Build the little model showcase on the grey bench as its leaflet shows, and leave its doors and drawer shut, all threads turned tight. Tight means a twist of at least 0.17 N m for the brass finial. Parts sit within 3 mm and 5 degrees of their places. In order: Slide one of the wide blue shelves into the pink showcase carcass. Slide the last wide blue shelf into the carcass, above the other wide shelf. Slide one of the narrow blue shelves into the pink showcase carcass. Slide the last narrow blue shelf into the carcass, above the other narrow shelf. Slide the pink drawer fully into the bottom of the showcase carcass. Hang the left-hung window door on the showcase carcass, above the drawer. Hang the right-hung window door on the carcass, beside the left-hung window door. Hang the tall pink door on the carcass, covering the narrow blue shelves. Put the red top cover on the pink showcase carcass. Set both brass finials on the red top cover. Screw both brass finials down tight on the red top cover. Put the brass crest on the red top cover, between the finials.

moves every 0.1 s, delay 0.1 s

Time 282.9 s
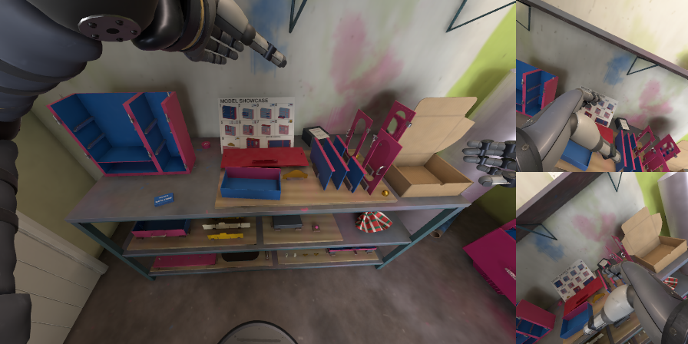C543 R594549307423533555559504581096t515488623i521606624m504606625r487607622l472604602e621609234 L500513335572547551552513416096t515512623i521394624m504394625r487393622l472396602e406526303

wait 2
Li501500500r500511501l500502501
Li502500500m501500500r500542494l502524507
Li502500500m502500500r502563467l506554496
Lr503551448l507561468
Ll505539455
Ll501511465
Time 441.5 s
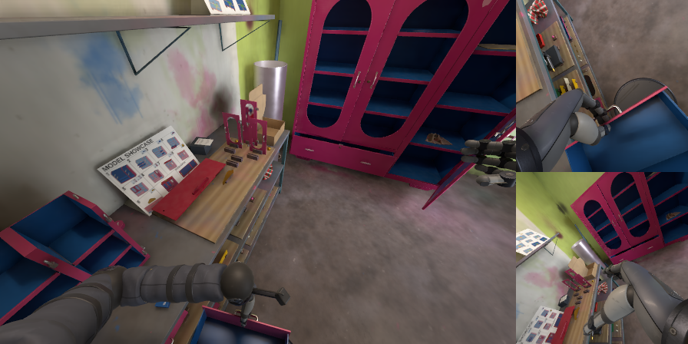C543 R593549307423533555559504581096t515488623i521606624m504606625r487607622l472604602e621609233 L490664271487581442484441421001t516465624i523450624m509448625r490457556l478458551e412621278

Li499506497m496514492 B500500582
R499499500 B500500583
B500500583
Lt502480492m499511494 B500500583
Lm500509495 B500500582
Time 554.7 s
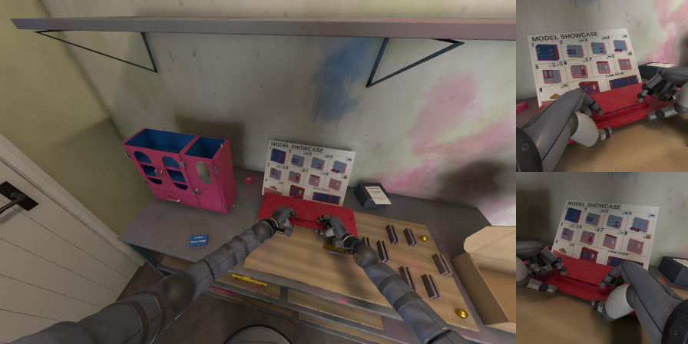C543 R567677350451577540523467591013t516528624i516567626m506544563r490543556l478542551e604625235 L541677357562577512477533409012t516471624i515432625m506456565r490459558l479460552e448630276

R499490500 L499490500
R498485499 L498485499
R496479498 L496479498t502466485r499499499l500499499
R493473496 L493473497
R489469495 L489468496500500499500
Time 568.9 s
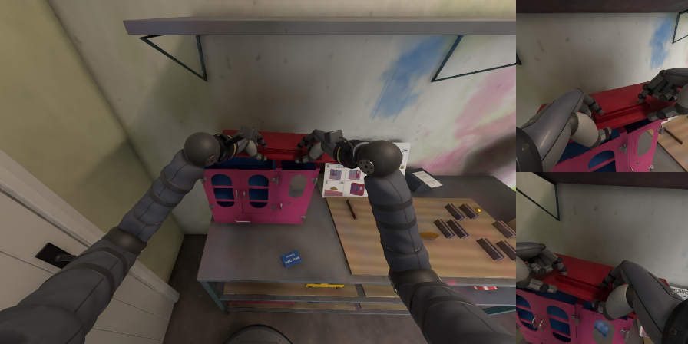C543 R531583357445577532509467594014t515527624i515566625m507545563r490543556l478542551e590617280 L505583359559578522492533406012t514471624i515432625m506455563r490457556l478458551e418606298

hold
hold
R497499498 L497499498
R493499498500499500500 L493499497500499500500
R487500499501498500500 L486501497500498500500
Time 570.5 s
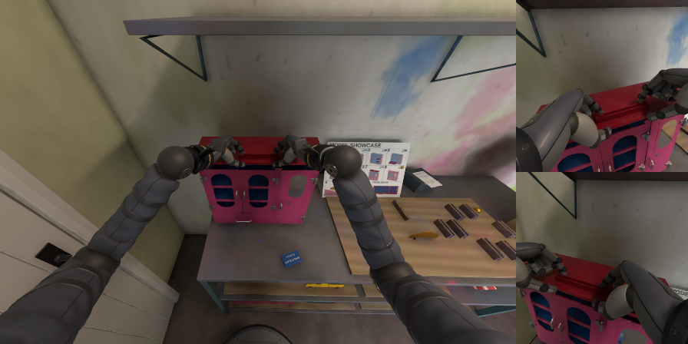C543 R514588359443577528501467594014t515527624i515566625m507545563r490543556l478542551e581619283 L488589359558577527500534406012t514472624i515433625m506455563r490457556l478458551e406610287

hold
hold
R501498497 L500498498
L500498497
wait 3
R500499499
R500500499 L500500500500500500500
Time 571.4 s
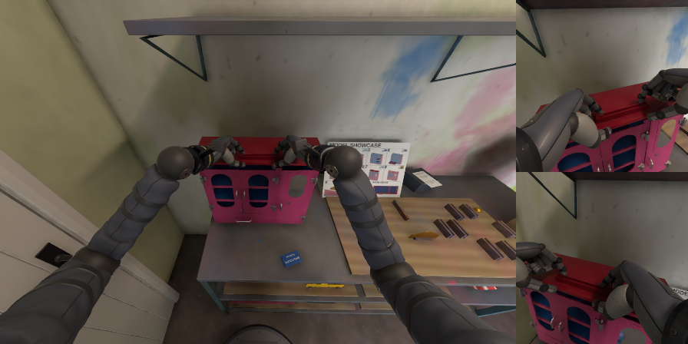C543 R514588358443577528501467594014t515527624i515566625m507545563r490543556l478542551e581619283 L488589359558577527500534406012t514472624i515433625m506455563r490457556l478458551e406610287

R501502499 L500502500
R501503500500500500500 L499503499500500500500
R500503500 L499502499
R500501499500499500500 L499501500500499500500
hold
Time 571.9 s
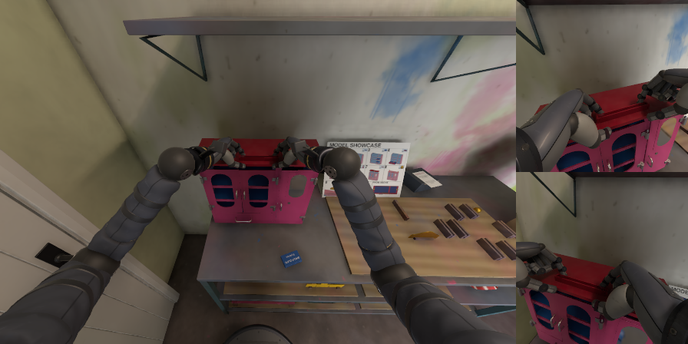C543 R514590359443577527501467595014t515527624i515566625m507545563r490543556l478542551e581619282 L488590359558577526500532405012t514472624i515433625m506455563r490457556l478458551e406611287

hold
hold
R500499499 L499499498
R500499499500500500500 L499500498500500500500
R500500498 L499501499
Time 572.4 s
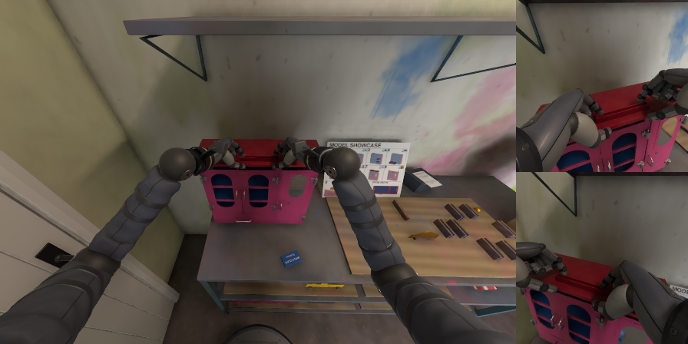C543 R514591359443578526500468595014t515527624i515566625m507545563r490543556l478542551e581619282 L488591359558578526500532405012t515472624i515433625m506455563r490457556l478458551e406611287

R500501499 L499501499
R500503499 L499502499
R500503498 L499502498
R500502498 L500502498
R501501499 L500502499
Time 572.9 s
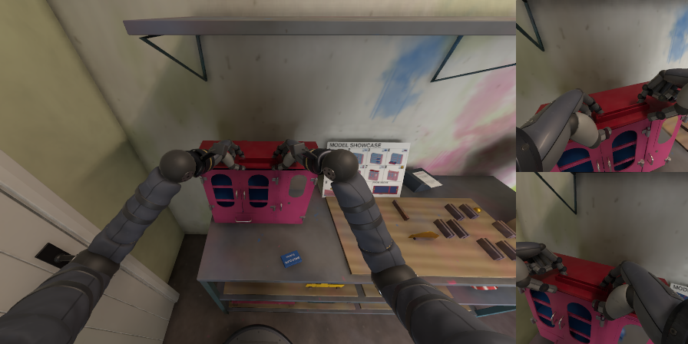C543 R514593359443578526500469595014t515527624i515566625m507545563r490543556l478542551e581620281 L487593359558578526500531405012t514472624i515433625m506455563r490457556l478458551e405611286

hold
R500499498
hold
hold
R500499499e497502499 L499499498
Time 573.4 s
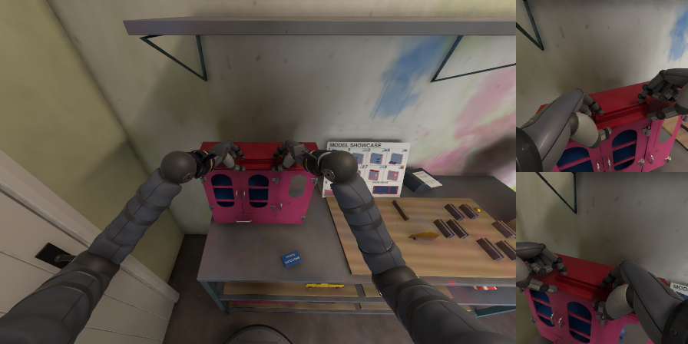C543 R514593359443578526501469595014t515527624i515566625m507545563r490543556l478542551e581620281 L487594359558578525500531405012t514472624i515433625m506455563r490457556l478458551e405612285

R500501499 L499501498
R500503498 L500503499
R501504498 L500504499
R501503498 L500504498
R500503499 L500502498
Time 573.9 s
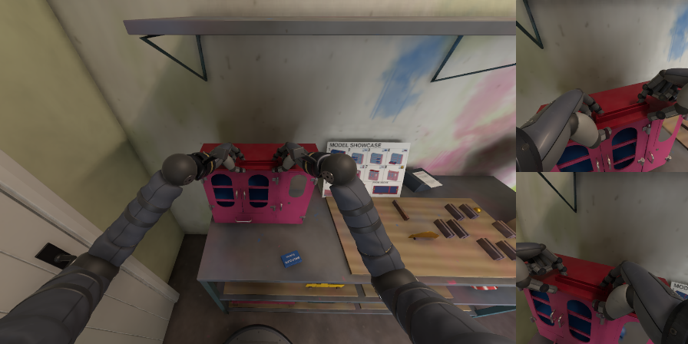C543 R514595359443578526500469595014t515527624i515566625m507545563r490543556l478542551e581622279 L487596359558578526500531405012t514472624i515433625m506455563r490457556l478458551e405613284

hold
L499499499
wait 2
R500499498t500527491i505472489 L500499499500500500500t501474491i505529489
Rt500509498i502490498 Lt500491498i502510498
Rt500499500i500501500 L500499498t500501500i500499500
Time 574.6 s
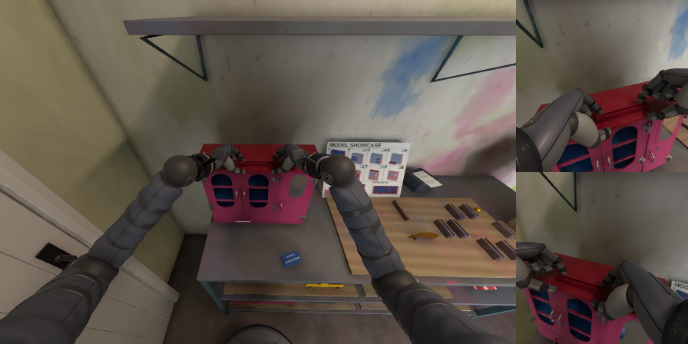C543 R514596359443578526501469595014t515527624i515567625m507545563r490543556l478542551e581622279 L487596359558578525500531405013t514472624i515433625m506455563r490457556l478458551e405613284

Rt500498500i500502500 Lt500502500i500498500
R500499499t500497500i500503500 Lt500503500i500497500
Rt500496500i500503500 Lt500504500i500497500
Rt500492500i500508500m500499505r500498504l500499504 Lt500508500i500493500m500501505r500500503l500502504
Rt500494500i500506500m500498507r500499503l500499503 Lt501506500m500502507r500501504l500501503
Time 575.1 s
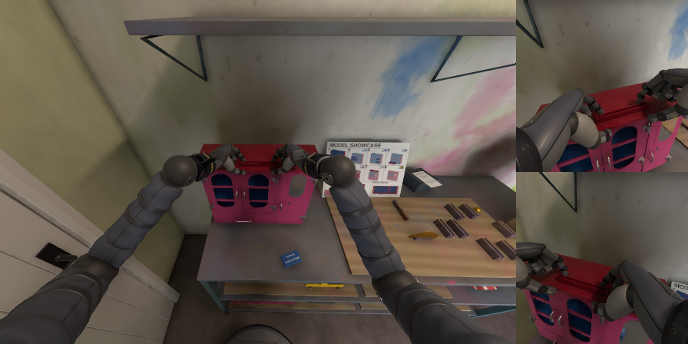C543 R514596359442577527500468595021t515522625i515571626m506545563r490543556l478542551e581622279 L487596359558578526500531405020t514477624i515428626m506455563r490457556l478458551e405613284

Rt500497500i500502500m500498507r500498507l501498505 Li500498500m500502507r500502507l501502506
Rm500500506r500499504l500500503 Lm500500506r500501504l501501502
Ri500499500m500500504r500500504l500500503 L500499500m500499504r500500504l500500502
R500496500m500500503r500500502l500500503 L500496500m500499503r500500502l500500502
R500492499r500500502l500500502 L500492500r500500502l500500503
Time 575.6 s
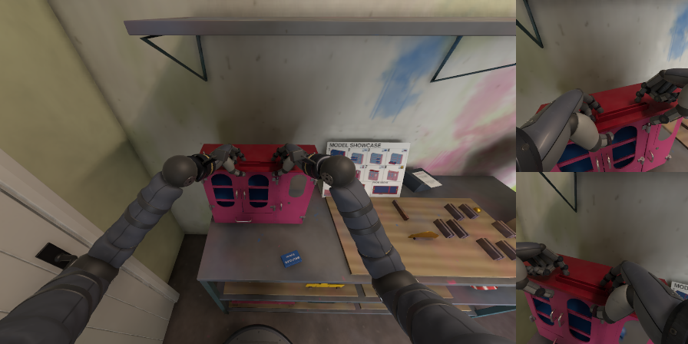C543 R514596359443577527500468595026t515518625i515575626m507544572r490541563l478540556e581622279 L487596359558578526500531405026t515482624i515424626m506457573r490459563l478460556e405613284

R502486498r500500502l501500501 L499486498r500500502l500500502
R504482496r500500502l501500501 L496482496l501500501
R510480489r500499501e505494505 L489481490r500501501l501500501
R517483482r500499501l500499501e510496499 L483482483r500501501
R521485478e516497495 L478484478
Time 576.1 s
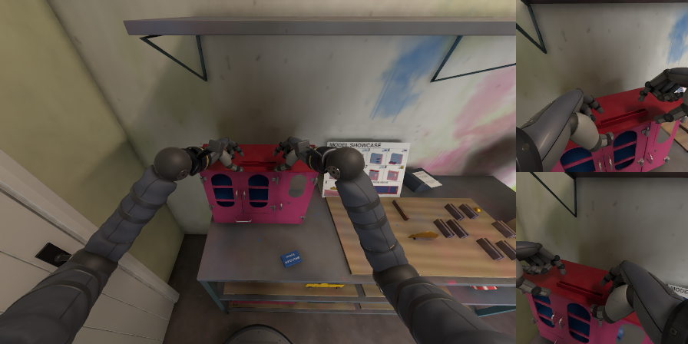C543 R517587356442577527500468595026t515518625i515575626m507543574r490541566l479540559e584619281 L484588356558578526500531405026t515482624i515424626m506457574r490459566l479460559e402609285

R522487476e517497492 L477487477
R518491481e514498493 L482491482
R512494488e509498496 L488494488
R506498495
L498500500
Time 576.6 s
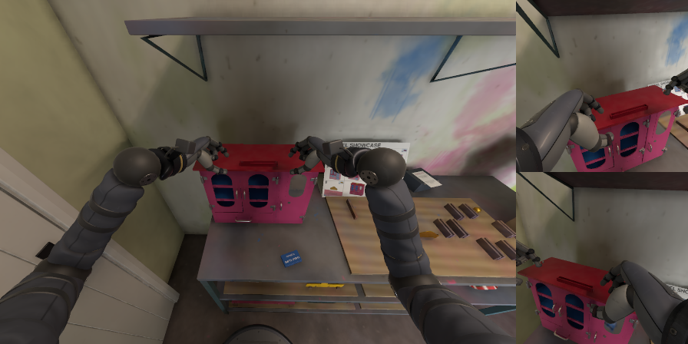C543 R526582346442577527501468595026t515518625i515575626m507543574r490540566l478539560e590618279 L475582347558578526500532405026t515482624i515424626m506457574r490460566l479460559e394606281

hold
L500500500
hold
hold
R500500501
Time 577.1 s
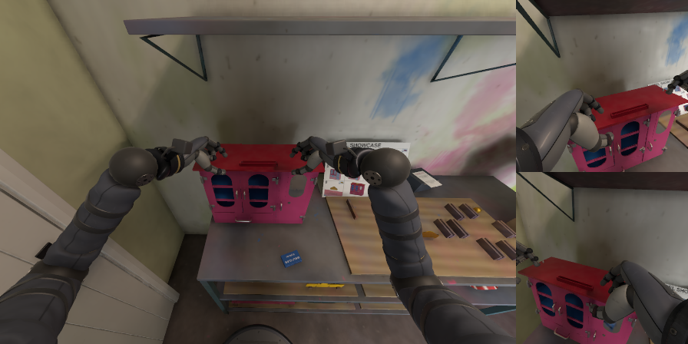C543 R526582346443577527500468595026t515518625i515575626m507543574r490540566l478539560e590618278 L475583347558578526500531405026t515482624i515424626m506457574r490460566l479460559e393606280

L500500501
R500500501
hold
hold
hold
Lt500503501i500496501
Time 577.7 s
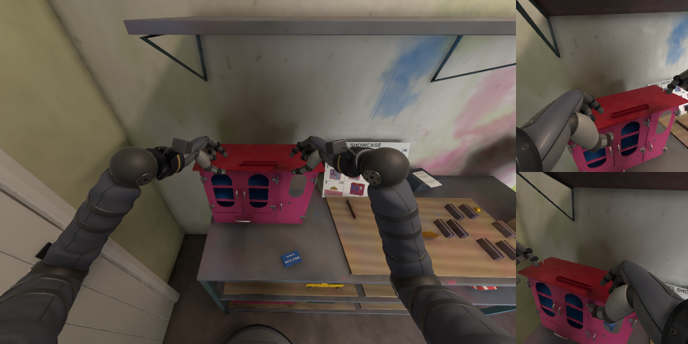C543 R526582347443577526500468595026t515518625i515575626m507543574r490540566l478539560e590618279 L475583347558578526500531405026t515482624i515424626m506457574r490460566l479460559e394606280

Lt500512502i500486501
Lt500523501i500478500
Lt501525498i501476497
Lt501518497
hold
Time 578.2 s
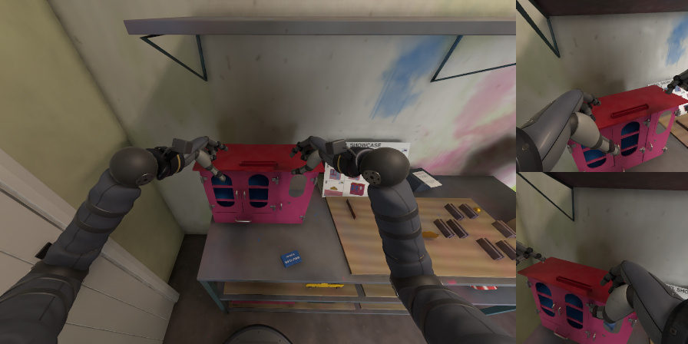C543 R526582347443577526500468595026t515518625i515575626m507543574r490540566l478539560e590618279 L475583347558578526500531405066t515508624i515398625m506457574r490460566l479460559e394606280

Lt500504499
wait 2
Rt500497501i500505501
Rt500488501i500514501
Rt500478500i500523500
Rt500475498i500523498
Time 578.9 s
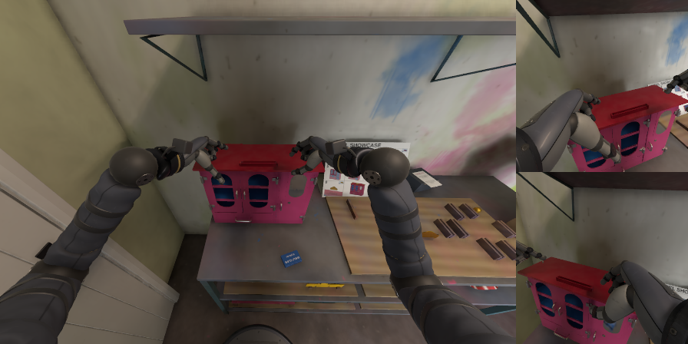C543 R526582347443577526500468595038t515511626i515585627m507543574r490540566l478539560e590618279 L475583347558578526500531405070t515512623i515397625m506457574r490460566l479460559e394606280

Rt501481497i501516497
hold
Rt500496499
hold
hold
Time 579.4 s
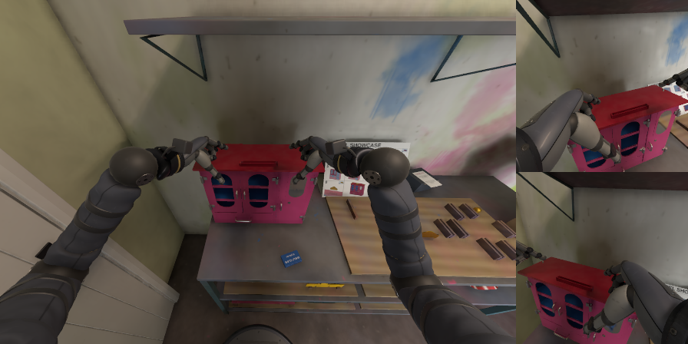C543 R526582347443577526500468595071t515487623i516604624m507543574r490540566l478539560e590618279 L475583347558578526500531405070t515512623i515397625m506456574r490460566l479460559e394606280

hold
L500506498t500495502i500504501
L499514495t500487502i500512501
L497525491499500501500e491506480
L495534488498501502500t500490499i500507498
L495543485498501502500t500492494i500507489
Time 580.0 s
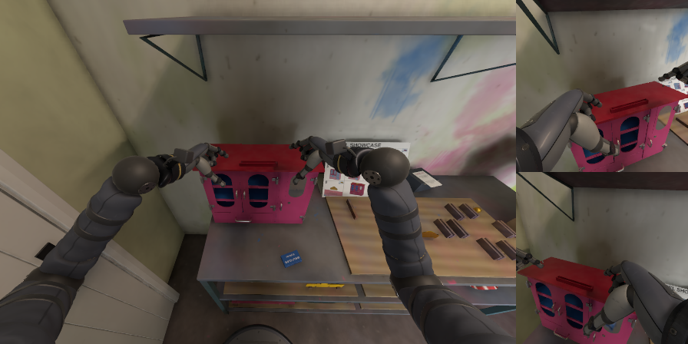C543 R526582347442577526500468595071t515487623i516604624m507543574r490540566l478539560e590618278 L474591344557579525500530405052t516500625i515409626m506456574r490460566l479460559e390609272

L495550483498501502500t499491489i500511483
L495553482498501503500t500488483i500510484
L494553483497501503500t501489487i501509492
L495552484497500504500t501492492i501503497
L495552486497500505500t500497497i500504499
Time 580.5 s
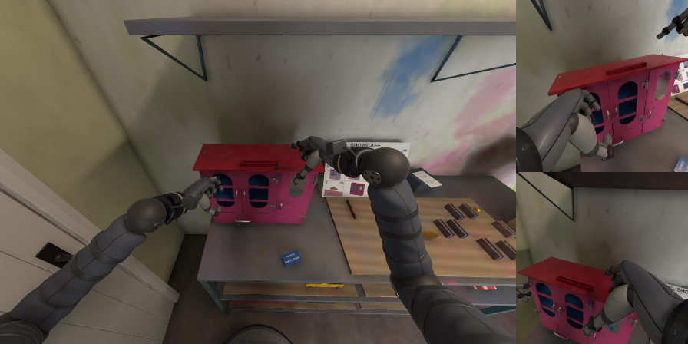C543 R526582347442577526500468595071t515487623i516604624m507543574r490540566l478539560e590618279 L471615336554582521497526404029t516485609i516423608m506456574r490460566l479460559e386614255

L496549489496499505500t500499499i500501499
L497544491495497507500t500496499i501505499m500500499r500500499l500500499
L498536490495493508500t500498500i500501500m500500501r500499500l500501500
L497529488495490509500t500496499i500504499m500500499r500500499
L496522486495489508500t500500501i499498501m500500501r500500501l500500501
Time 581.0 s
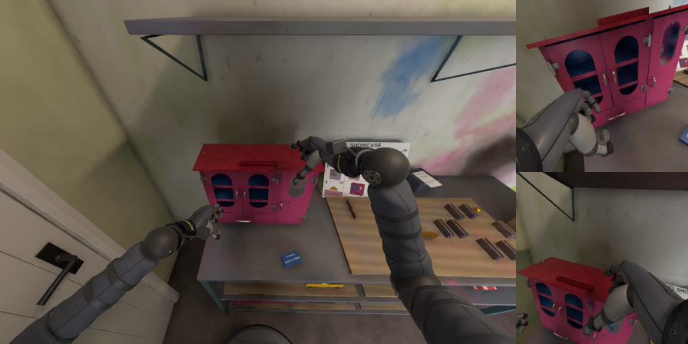C543 R526582347443577526500468595071t515487623i516604624m507543574r490540566l478539560e590618278 L468642329542589516501518402021t516479606i517428607m506457574r490460566l479461559e391621241

L495517484496489507500i500498501
L495513485498491505500e509506486
L496509488499495503500t500501500
L498505494
L500502498500499500500
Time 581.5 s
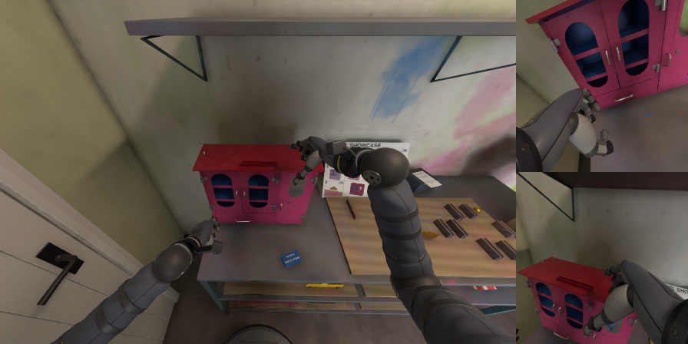C543 R526582347442577527500468595071t515487623i516604624m507543574r490540566l478539560e590618278 L465650322530594517514513402022t516479607i517427608m506457575r490460567l479461560e395624235

hold
hold
hold
B500500497
B500500491
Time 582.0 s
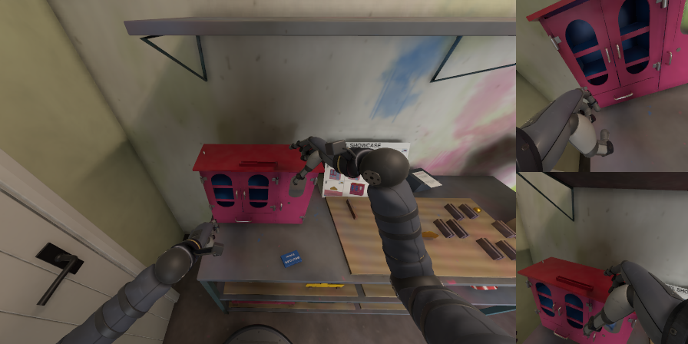C543 R526582347443577526500468595071t515487623i516604624m507543574r490540566l478539560e590618278 L466650322531594518515514402022t516479607i517427608m506457575r490460567l479461560e396625235

B500500483
B500500475
B500500468
B500500462
L501500501 B500500457
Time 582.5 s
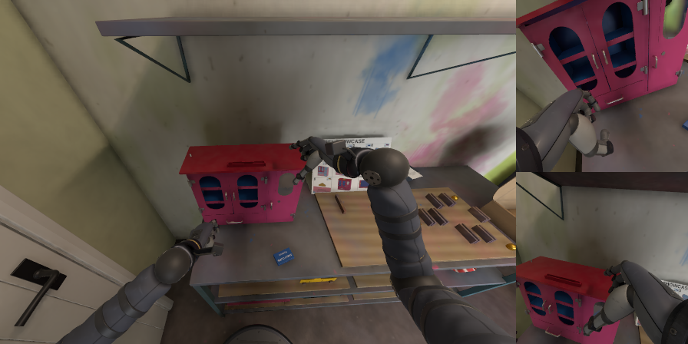C543 R526582347443577526500468595071t515487623i516604624m507543574r490540566l478539560e590618278 L466650322531594518515514402022t516479607i517427608m506457575r490460567l479461560e396625235

R501500499 B500500451
B500500446
B500500440
R501500500 B500500436
B500500431
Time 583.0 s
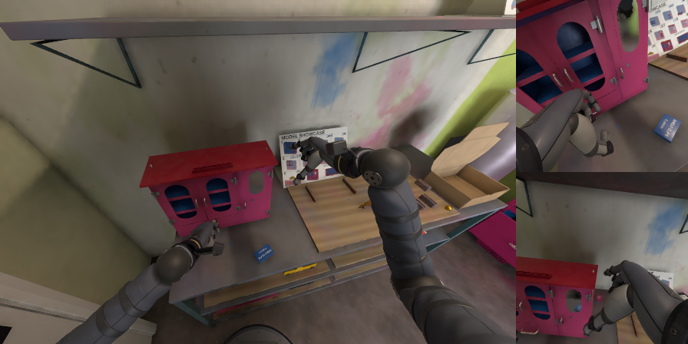C543 R527582346443577527500468595071t515487623i516604624m507543574r490540566l478539560e589618280 L466650322531594518515514402022t516479607i517427608m506457575r490460567l479461560e396625232

B500500428
B500500424
B500500421
L501499499 B500500419
B500500417
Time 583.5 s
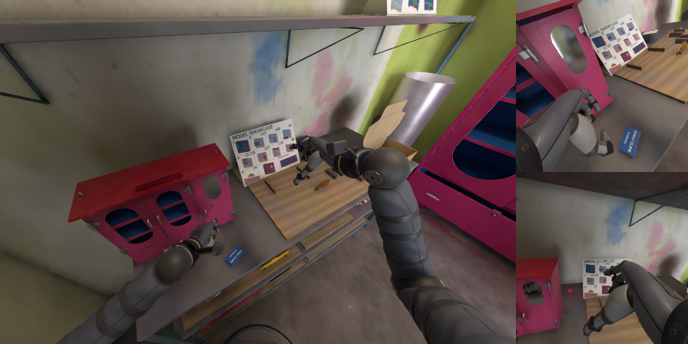C543 R527583347443577526500468595071t515487623i516604624m507543574r490540566l478539560e591618278 L466650322531594518515514402022t516479607i517427608m506457575r490460567l479461560e396625235

B500500416
L500500500 B500500415
B500500416
B500500416
B500500417
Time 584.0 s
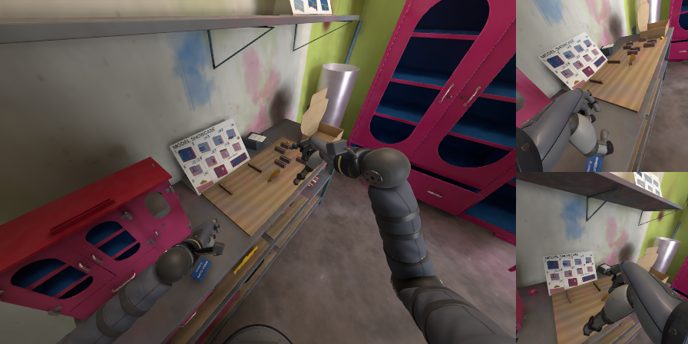C543 R527583347442577526500468595071t515487623i516604624m507543574r490540566l478539560e589618281 L466650322531594518515514402022t516479607i517427608m506457575r490460567l479461560e396625232

B500500419
B500500422
B500500425
B500500428
B500500432
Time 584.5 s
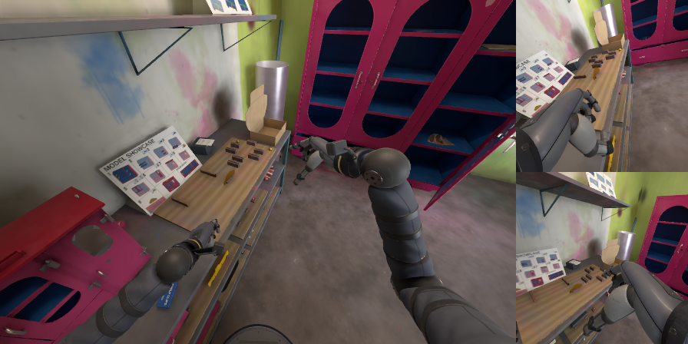C543 R527583347442577526500468595071t515487623i516604624m507543574r490540566l478539560e591618278 L466650322531594518515514402022t516479607i517427608m506457575r490460567l479461560e396625235

B500500437
B500500442
L499500500 B500500447
B500500452
B500500458
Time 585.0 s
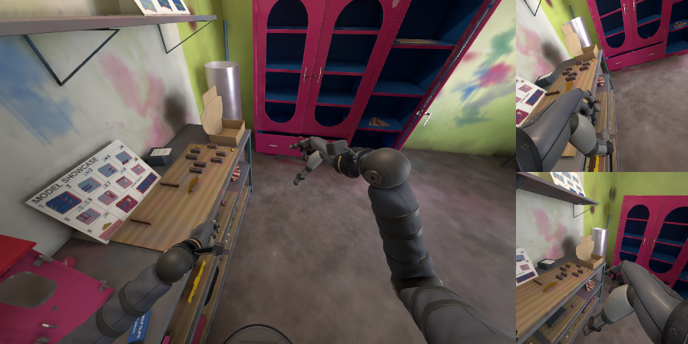C543 R527583347442577526500468595071t515487623i516604624m506543574r490540566l478539560e591618278 L466650322531594518515514402022t516479607i517427608m506457575r490460567l479461560e396625235

R499499500 B500500464
L499500499 B500500471
R499500500 B500500478
B500500485
R499500500 B500500492
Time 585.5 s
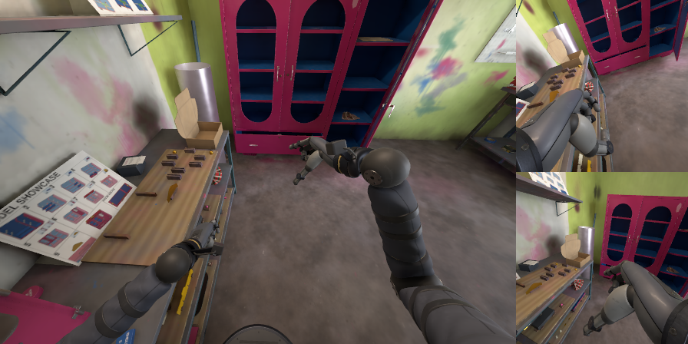C543 R526582347442577526500468595071t515487623i516604624m507543574r490540566l478539560e590618278 L466650322530594518515514402022t516479607i517427608m506457575r490460567l479461560e396625235

L499500500 B501500498
B505500500
B512500500
B518500500
R500501504499500500500 B525500501
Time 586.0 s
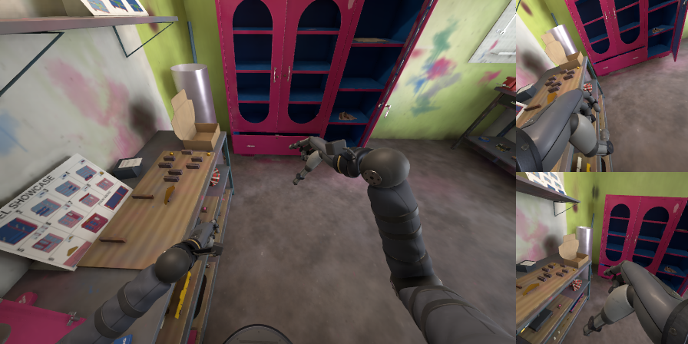C543 R526582347443577527500468595071t515487623i516604624m507543574r490540566l478539560e591618279 L465650322531594518515514402022t516479607i517427608m506457575r490460567l479461560e396625236

R500501503 B531500501
B537500500
B542500500
B547500500
B552500500
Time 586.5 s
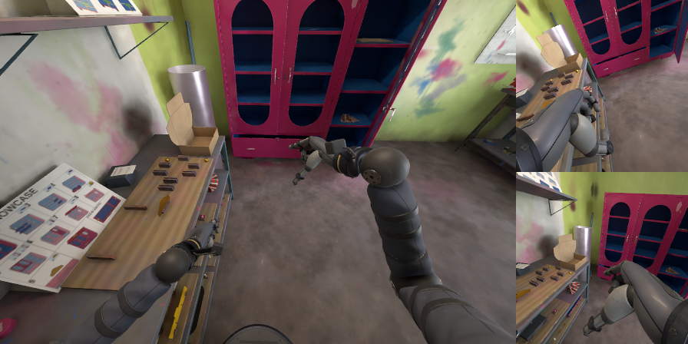C543 R526582347443578526500468595071t515487623i516604624m507543574r490540566l478539560e590618277 L465650322531594518515514402022t516479607i517427608m506457575r490460567l479461560e396625233

B556500500
B560500500
B564500500
B567500500
B569500501
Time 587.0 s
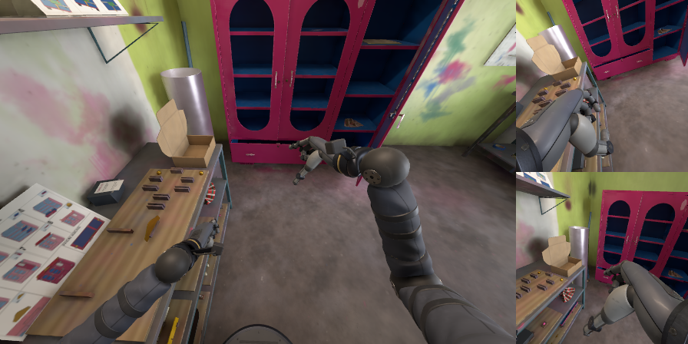C543 R526582347443578526500468595071t515487623i516604624m507543574r490540566l478539560e590618275 L465650322531594518515514402022t516479607i517427608m506457575r490460567l479461560e396625231

B571500501
B572500500
B573500500
B573500500
B572500500
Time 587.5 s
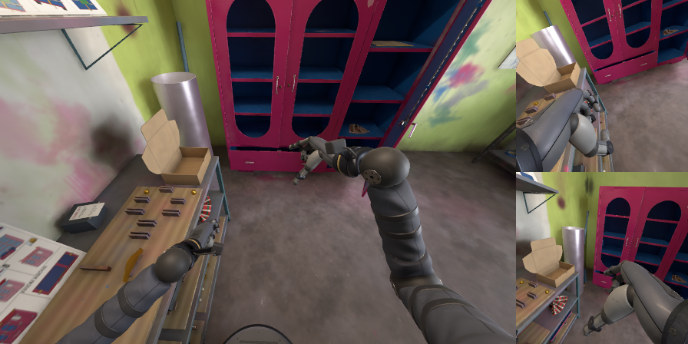C543 R526582347443578526500468595071t515487623i516604624m507543574r490540566l478539560e590618279 L465650322531594518515514402022t516479607i517427608m506457575r490460567l479461560e396625235

B571500500
B569500500
B567500500
B564500500
B561500500
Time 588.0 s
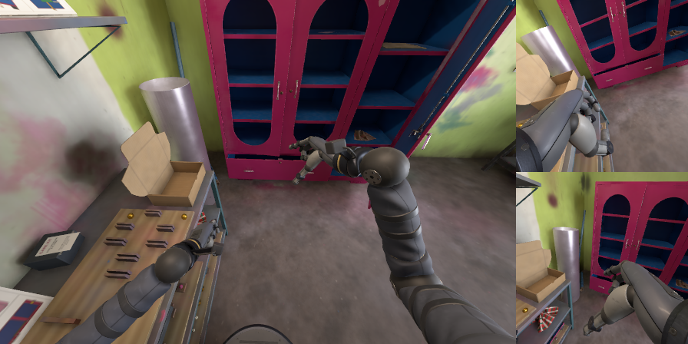C543 R526582347443578526500469595071t515487623i516604624m507543574r490540566l478539560e590618278 L465650322531594518515514402022t516479607i517427608m506457575r490460567l479461560e396625235

B557500500
B553500501
B548500501
B543500500
B538500500
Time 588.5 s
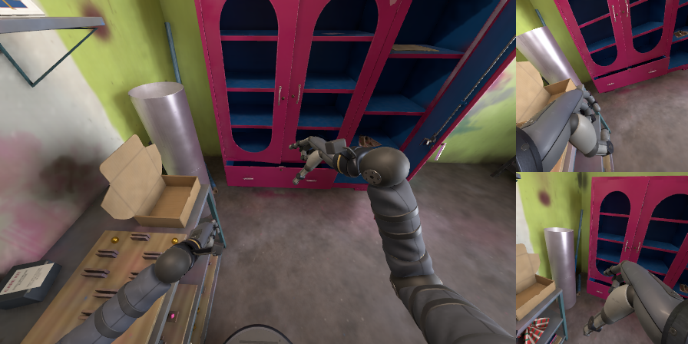C543 R526582347443578526500469595071t515487623i516604624m507543574r490540566l478539560e590618276 L465651322531594517515513402022t516479607i517427608m506457575r490460567l479461560e396625232

B532500500
B525500500
B519500500
B513500500
B507500500
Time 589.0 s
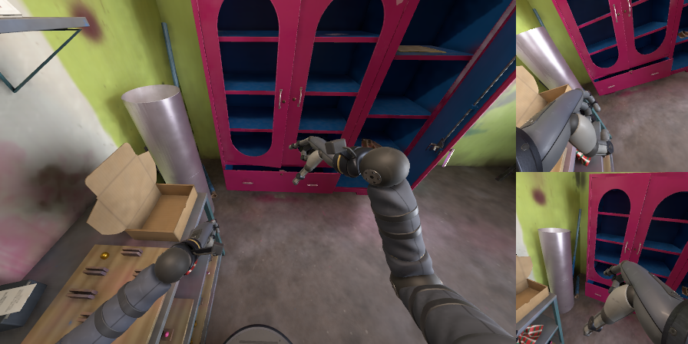C543 R526582347443578526500469595071t515487623i516604624m507543574r490540566l478539560e590618278 L465651322531594517515513402022t516479607i517427608m506457575r490460567l479461560e396625234

B502500504
B500500515
B499500530
R498500500 B500500545
L498500500 B500500556
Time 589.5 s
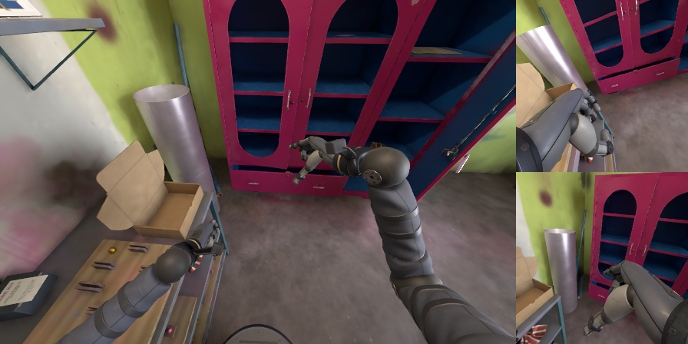C543 R526582347442577526500468595071t515487623i516604624m507543574r490540566l478539560e590618279 L465650322530594518515514402022t516479607i517427608m506457575r490460567l479461560e395625235

B500500565
R499500500 B500500570
R499499499 B500500572
B500500571
B500500568
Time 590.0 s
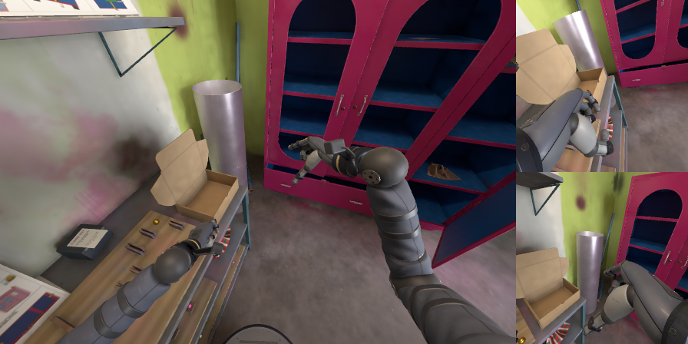C543 R526582347443578526500468595071t515487623i516604624m507543574r490540566l478539560e590618279 L465650322531594518515514402022t516479607i517427608m506457575r490460567l479461560e396624235

B500500560
L500500500 B500500550
B500500537
R502500499 B500500523
L502500500
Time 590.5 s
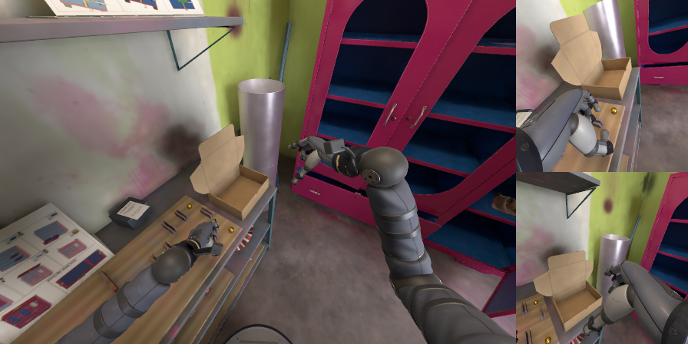C543 R526582347443578526500468595071t515487623i516604624m507543574r490540566l478539560e591618279 L465650322531593518515514402022t516479607i517427608m506457575r490460567l479461560e396624235

R503500500
hold
hold
hold
L499500500
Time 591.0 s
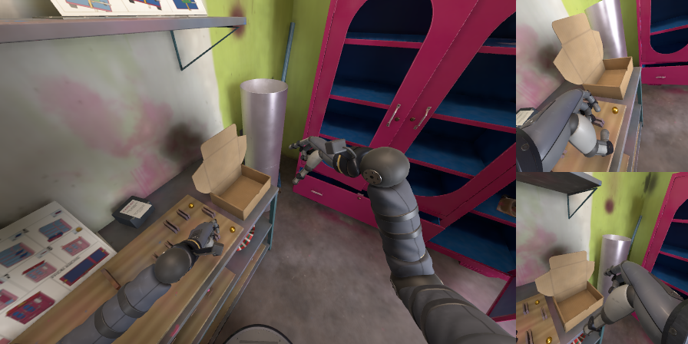C543 R526582347443578526500468595071t515487623i516604624m507543574r490540566l478539560e590618279 L465650322531594518515514402022t516479607i517427608m506457575r490460567l479461560e396625235

L497502503
L493504507500499501500
L487507513499498501500
L481510518499498502500
L473513524499497503500
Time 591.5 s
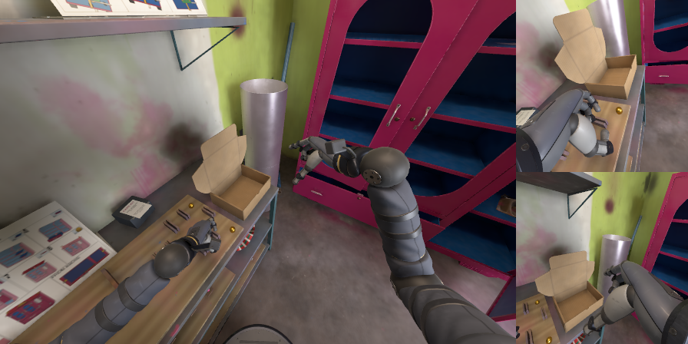C543 R526582347443578526500468595071t515487623i516604624m507543574r490540566l478539560e590618279 L460653327528594517517513402022t516479607i517427608m506457575r490460567l479461560e394623237

L467515528498497503500
L463515530498497504500
L462515531498497504500
L462514532497498505500
L463514533497499505500e493490524
